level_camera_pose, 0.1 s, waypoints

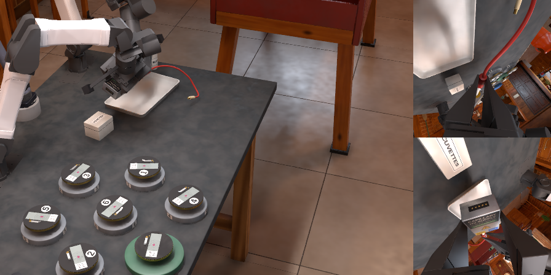R -262 975 1590, -12 76 64, -73 -51 46, 57. L -176 991 1719, 16 70 -69, 70 -58 -42, 12. Camera 1115, 0 59 81, 100 -1 0
R435744648488576564427449546057 L456748680516570431570442458012

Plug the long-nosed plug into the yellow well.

R435744648488576564427449546047 L455748679516570431570443457003
